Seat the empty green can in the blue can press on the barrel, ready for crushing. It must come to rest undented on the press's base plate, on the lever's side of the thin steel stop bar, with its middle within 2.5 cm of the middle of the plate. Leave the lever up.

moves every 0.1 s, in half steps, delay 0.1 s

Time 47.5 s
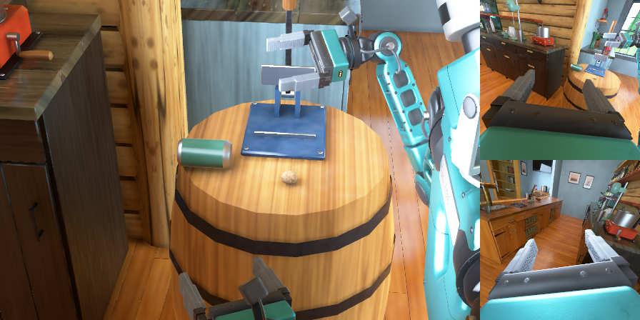C535 R512653552402507481480464591094e595708529 L489666423463507592593507537094e557713348

hold
R499504504499500497500
R495512509497502495500
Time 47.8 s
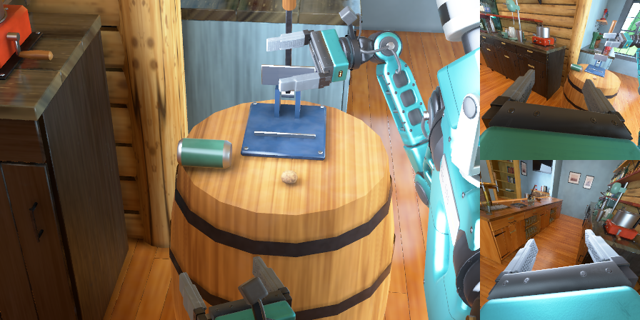C535 R511653552402507481479465591094e595708529 L489666423463507592593507537094e557713348

R490524518497504490500
R487538527495506484500
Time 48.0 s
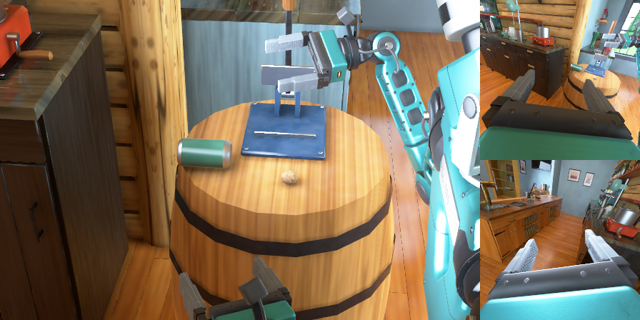C535 R510656554402511482480466592094e595708530 L489666423463507592593507537094e557713348

R481552536491508478500
R478564545490510473500
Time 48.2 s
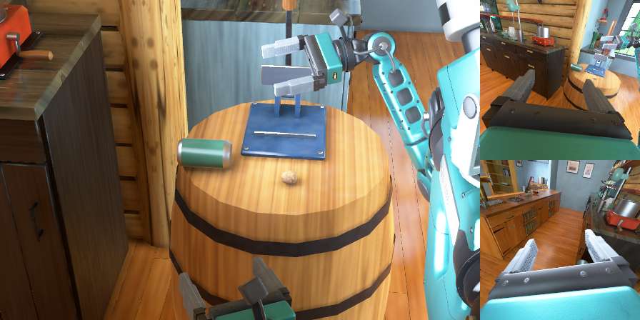C535 R508661558403518484479471594094e596706531 L489666423463507592593507537094e557713348

R477572549489512471500
R478574547489514471500
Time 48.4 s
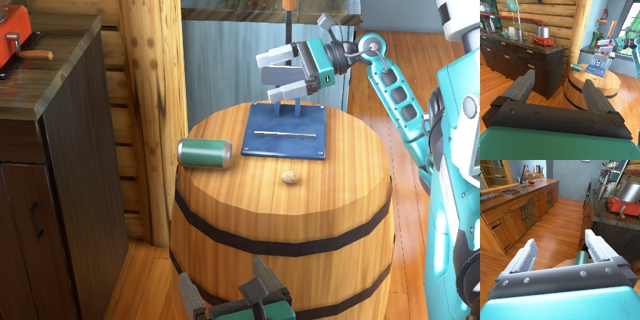C535 R506669563405528487481478596094e597704534 L489666423463507592593507537094e557713348

R478574545489516471500
R481576544491516471500
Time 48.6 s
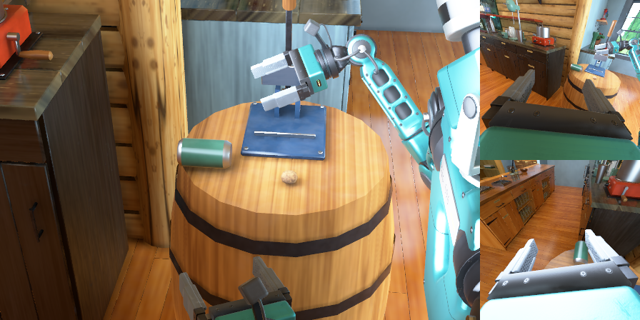C535 R503678568408538491484484597094e598703536 L489666423463507592593507537094e557713348

R483576543491516471500
R483576543491518471500e489490515
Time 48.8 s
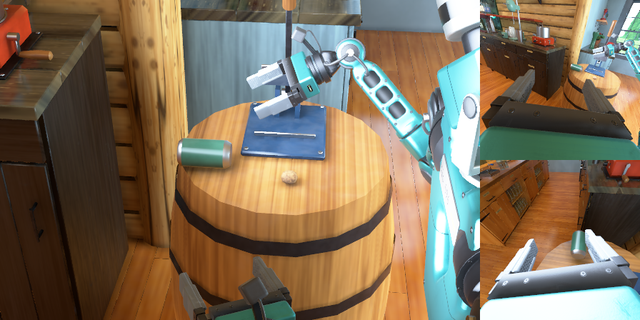C535 R501686573412548495488489599094e598701538 L489666423463507592593507537094e557713348

R482576540490520473500
R483576538492520474500
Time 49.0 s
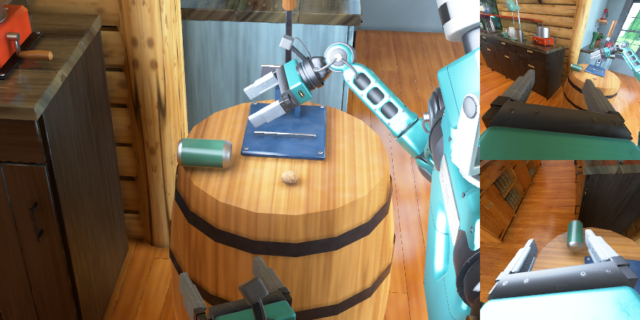C535 R499695578417556499495494600094e596700539 L489666423463507592593507537094e557713348

R485572539494518475500
R488570536493518477500
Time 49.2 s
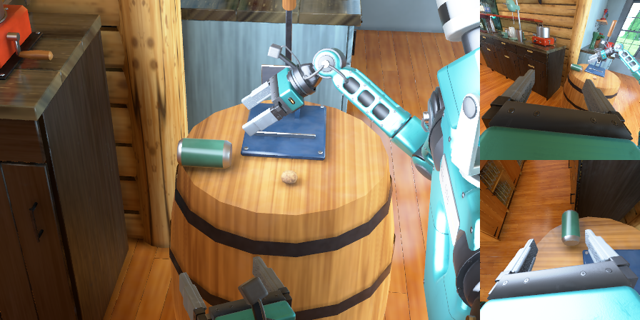C535 R497703582423564503501497600094e594699542 L489666423463507592593507537094e557713348

R490560530494516479500
R492548523497514484500
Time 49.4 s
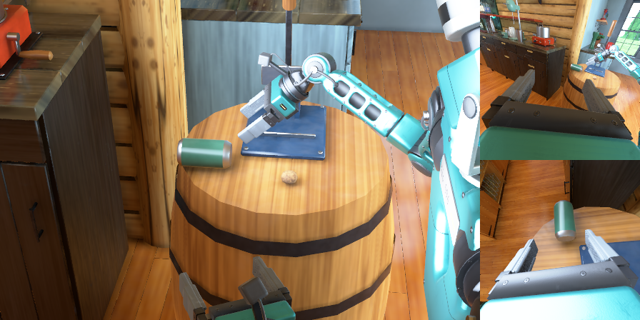C535 R496710586429571506507499600094e592697543 L489666423463507592593507537094e557713348

R495534515498510489500
R497520509498506493500
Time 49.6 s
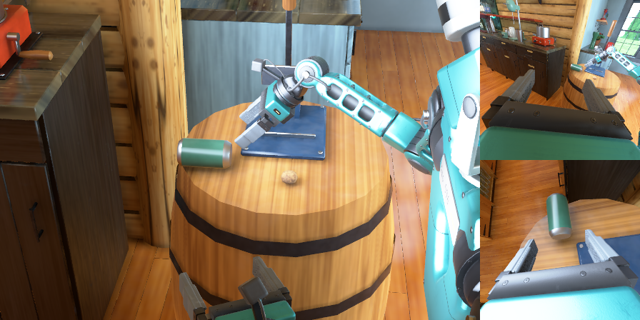C535 R496714587433574508512500599094e591697544 L489666423463507592593507537094e557713348

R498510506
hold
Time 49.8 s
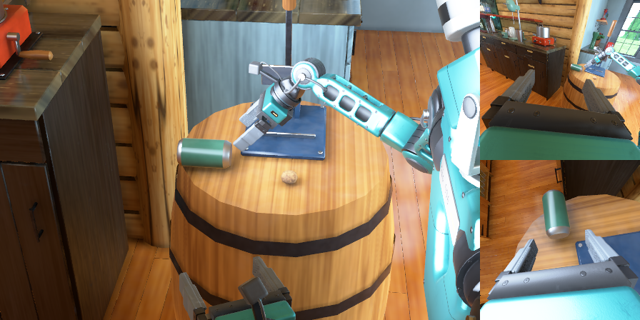C535 R495716588434575508513500599094e590697544 L489666423463507592593507537094e557713348

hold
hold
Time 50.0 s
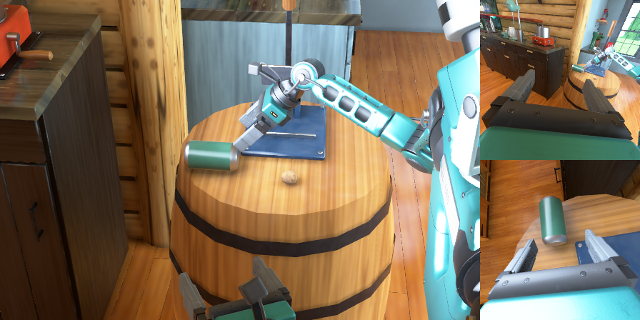C535 R495716588434575509513500599094e590697544 L489666423463507592593507537094e557713348

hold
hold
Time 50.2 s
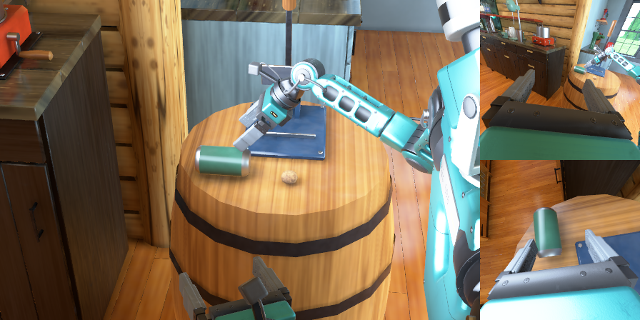C535 R495716588434575509513500599094e590697544 L489666423463507592593507537094e557713348

hold
R508500494
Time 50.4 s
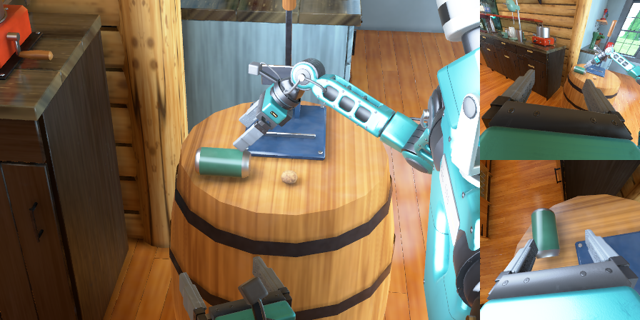C535 R495716588434575509513500599094e590697544 L489666423463507592593507537094e557713348

R520500486
R535498472
